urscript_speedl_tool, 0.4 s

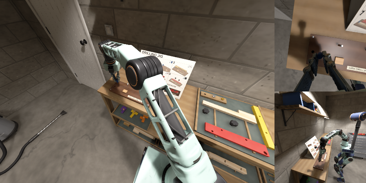R -168 498 570, 2 99 16, 100 -1 -5, 16. Base. Camera 607, 0 75 66, 100 0 0

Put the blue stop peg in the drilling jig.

speedl(in_tool([0.004, -0.067, 0.082, 0.01, 0.00, -0.04]), a=5)
rq_move(239)
set_base([0.000, 0.000, 0.000])
